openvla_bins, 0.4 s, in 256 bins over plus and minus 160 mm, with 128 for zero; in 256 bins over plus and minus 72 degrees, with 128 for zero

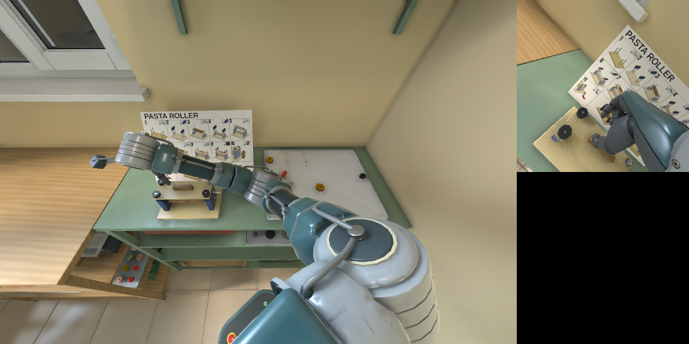R -309 16 592, -1 68 73, -25 -71 66, 21, tips 14 22 124, 15 72 126, 7 44 74, -10 41 64, -22 40 59. Base. Head -39 50. Camera 619, 0 -64 -77

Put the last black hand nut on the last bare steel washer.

213 130 136 114 126 135 55 128 128 128 128 128 128 128 128 128 128 127 129 128 128 128 128 128 128 128 128
